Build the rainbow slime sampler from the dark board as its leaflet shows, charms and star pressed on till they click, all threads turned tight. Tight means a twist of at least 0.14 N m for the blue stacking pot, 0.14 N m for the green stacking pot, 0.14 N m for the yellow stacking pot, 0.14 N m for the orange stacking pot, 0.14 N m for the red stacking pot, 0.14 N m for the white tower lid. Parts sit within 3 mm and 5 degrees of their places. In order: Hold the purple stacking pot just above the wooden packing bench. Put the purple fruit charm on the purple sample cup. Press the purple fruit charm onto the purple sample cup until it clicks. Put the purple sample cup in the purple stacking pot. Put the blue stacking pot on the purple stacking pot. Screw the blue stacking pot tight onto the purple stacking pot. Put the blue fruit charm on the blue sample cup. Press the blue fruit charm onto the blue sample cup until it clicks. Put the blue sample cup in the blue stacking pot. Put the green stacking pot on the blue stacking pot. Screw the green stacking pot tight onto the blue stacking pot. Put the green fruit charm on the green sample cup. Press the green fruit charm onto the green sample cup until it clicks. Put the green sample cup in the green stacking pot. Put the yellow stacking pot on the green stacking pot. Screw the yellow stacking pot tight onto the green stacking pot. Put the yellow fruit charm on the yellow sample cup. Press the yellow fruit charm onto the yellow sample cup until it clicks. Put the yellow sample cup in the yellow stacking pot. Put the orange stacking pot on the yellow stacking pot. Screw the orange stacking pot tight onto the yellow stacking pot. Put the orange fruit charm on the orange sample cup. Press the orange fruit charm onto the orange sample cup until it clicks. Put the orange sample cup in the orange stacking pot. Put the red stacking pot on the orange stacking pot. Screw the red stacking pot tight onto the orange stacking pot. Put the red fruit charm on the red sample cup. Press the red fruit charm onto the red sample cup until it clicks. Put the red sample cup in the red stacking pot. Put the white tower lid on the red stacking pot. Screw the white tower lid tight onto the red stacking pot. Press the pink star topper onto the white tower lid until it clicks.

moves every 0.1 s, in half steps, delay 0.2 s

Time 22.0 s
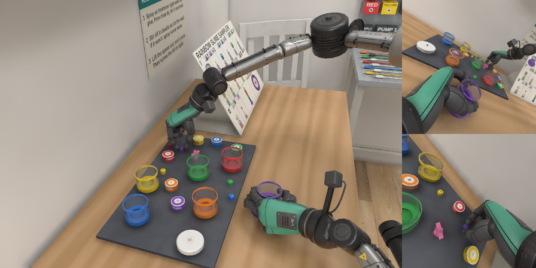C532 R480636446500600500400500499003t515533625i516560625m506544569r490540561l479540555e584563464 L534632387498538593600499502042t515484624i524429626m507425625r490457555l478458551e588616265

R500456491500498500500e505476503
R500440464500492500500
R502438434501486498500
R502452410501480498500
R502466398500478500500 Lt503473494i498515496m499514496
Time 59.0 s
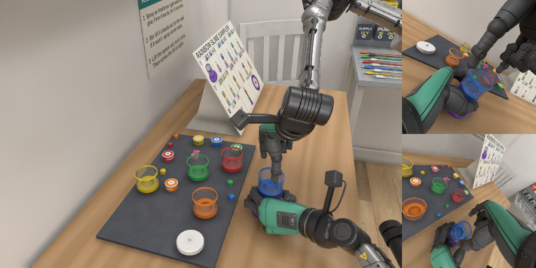C532 R532609385500600500489500599042t515508625i515587626m506544574r490541566l478539559e568530431 L534632387498538593600500502039t515484624i525432625m506427625r490456555l478458551e588615265

R445540520500492500500t500508500i500487500
R454560515499494502500t500509500i500494500e482532487
R462570513501496503500i500494500e483534485
R478564509t501504499i501493499e487528487
R492548503500498500500i500497500e489524490
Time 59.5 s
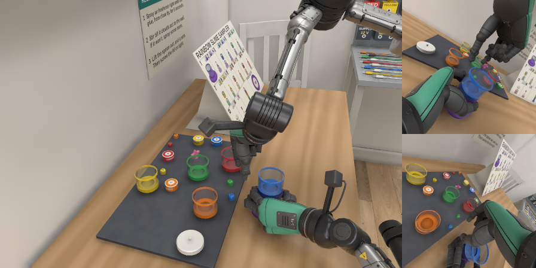C532 R517617390501600500483500599018t514523625i515568626m507544574r490541566l478539559e565535430 L534632387498538593600500502039t515484624i525432625m506427625r490456555l478458551e588615265

R500524500t500504499i500496499
Rt501510498i501491497m500500497r500500498l501500498 Lt502468492i497516495m501515495
Rt500499501i500501500m499500500r500499500l501500500 Lt502466491i496517495
Rt500498501m500500501 Lt503465490m500516494
R500502500r500500501l500500501 Lt502472494i498514496m499512496
